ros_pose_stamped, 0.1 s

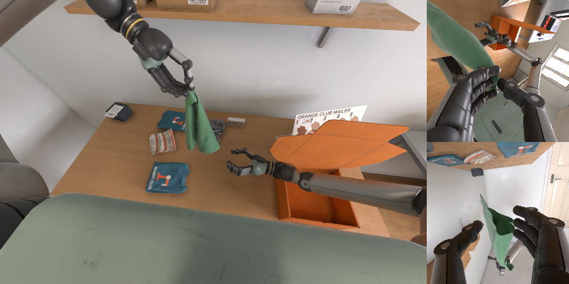R 416 -41 1047, 17 98 -6, -98 17 1, 51, tips 0 -35 145, 23 33 147, 0 33 147, -23 33 147. L 444 120 1387, -24 -69 -69, 13 -72 68, 0, tips 0 7 143, 23 -5 145, 0 -11 146, -23 -5 144. Base. Head 7 57. Camera 124 9 1632, 53 7 -84, 13 -99 0
right_pose: {position: {x: 0.4160, y: -0.0411, z: 1.0472}, orientation: {x: -0.466, y: 0.559, z: 0.443, w: 0.523}}
right_gripper: {position: 0.0508}
right_thumb: {thumb_x: 0.0000, thumb_y: -0.0350, thumb_z: 0.1450}
right_index: {index_x: 0.0230, index_y: 0.0333, index_z: 0.1466}
right_middle: {middle_x: 0.0000, middle_y: 0.0335, middle_z: 0.1466}
right_ring: {ring_x: -0.0230, ring_y: 0.0334, ring_z: 0.1466}
left_pose: {position: {x: 0.4442, y: 0.1201, z: 1.3875}, orientation: {x: 0.918, y: 0.014, z: -0.135, w: 0.372}}
left_gripper: {position: 0.0001}
left_thumb: {thumb_x: 0.0000, thumb_y: 0.0070, thumb_z: 0.1429}
left_index: {index_x: 0.0230, index_y: -0.0052, index_z: 0.1449}
left_middle: {middle_x: 0.0000, middle_y: -0.0107, middle_z: 0.1465}
left_ring: {ring_x: -0.0230, ring_y: -0.0052, ring_z: 0.1443}
base: {forward: 0.0000, left: 0.0000, turn_left: 0.000}
head: {pan: 0.129, tilt: 0.999}

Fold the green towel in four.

right_pose: {position: {x: 0.4231, y: -0.0257, z: 1.0454}, orientation: {x: -0.450, y: 0.563, z: 0.437, w: 0.538}}
right_gripper: {position: 0.0507}
right_thumb: {thumb_x: 0.0000, thumb_y: -0.0353, thumb_z: 0.1451}
right_index: {index_x: 0.0230, index_y: 0.0330, index_z: 0.1466}
right_middle: {middle_x: 0.0000, middle_y: 0.0332, middle_z: 0.1465}
right_ring: {ring_x: -0.0230, ring_y: 0.0331, ring_z: 0.1466}
left_pose: {position: {x: 0.4444, y: 0.1204, z: 1.3874}, orientation: {x: 0.918, y: 0.014, z: -0.135, w: 0.373}}
left_gripper: {position: 0.0000}
left_thumb: {thumb_x: 0.0000, thumb_y: 0.0031, thumb_z: 0.1411}
left_index: {index_x: 0.0230, index_y: -0.0050, index_z: 0.1448}
left_middle: {middle_x: 0.0000, middle_y: -0.0046, middle_z: 0.1443}
left_ring: {ring_x: -0.0230, ring_y: -0.0054, ring_z: 0.1447}
base: {forward: 0.0000, left: -0.0001, turn_left: 0.000}
head: {pan: 0.130, tilt: 0.998}
